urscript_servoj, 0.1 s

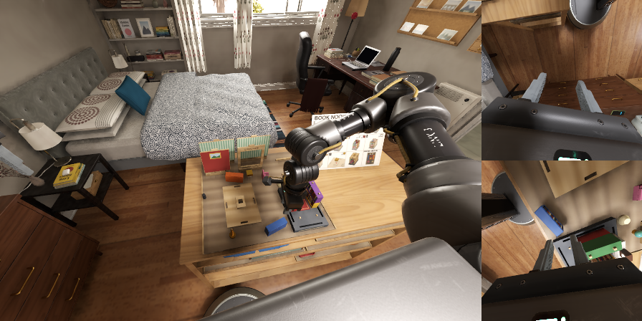R joints 97 39 -120 133 -67 -13 -74, 374 -261 152, 1 0 -100, 96 -27 1, 33. L joints 152 45 -131 118 -79 39 -145, 419 360 463, 0 0 -100, -90 44 0, 59. Torso joints 912. Base. Head -15 47. Camera 126 -22 718, 66 -18 -73, -26 -96 0
servoj([1.7011, 0.6722, -2.1000, 2.3275, -1.1632, -0.2320, -1.2848]) # right
rq_move(179) # right
servoj([2.6473, 0.7885, -2.2865, 2.0585, -1.3765, 0.6744, -2.5239]) # left
rq_move(118) # left
set_torso([0.912])
set_base([0.000, 0.000, 0.0000])
set_head([-0.2662, 0.8122])

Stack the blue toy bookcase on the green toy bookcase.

servoj([1.6225, 0.6145, -2.1083, 2.3117, -1.1567, -0.3074, -1.4791]) # right
rq_move(146) # right
servoj([2.6473, 0.7890, -2.2870, 2.0580, -1.3767, 0.6742, -2.5249]) # left
set_base([0.000, 0.000, 0.0001])
